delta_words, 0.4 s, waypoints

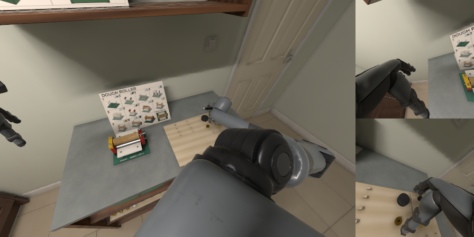R 221 588 586, -3 100 6, 11 -5 99, 95, tips 17 -9 123, 29 103 125, 6 103 125, -13 40 67. L -476 280 209, 0 100 0, 80 0 -61, 96, tips 17 13 122, 29 -106 123, 6 -107 125, -18 -107 121. Base. Head -53 47. Camera 711, 0 73 68, 100 0 0

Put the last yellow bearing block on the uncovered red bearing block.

R right 94 down 29 away 32 tipaway 0 close 1t500500501i500500500m500500500r500500499 L right 0 B500500500
